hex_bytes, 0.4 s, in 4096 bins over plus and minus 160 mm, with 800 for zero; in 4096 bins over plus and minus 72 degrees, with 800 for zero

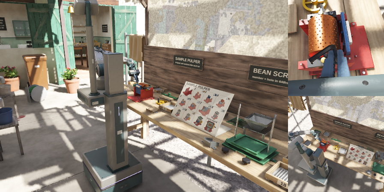R -66 485 1987, 36 75 -56, -84 0 -54, 4. Base. Camera 652, 0 31 95, 100 0 0

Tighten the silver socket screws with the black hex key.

8067F68056E07FB942FFF800800800
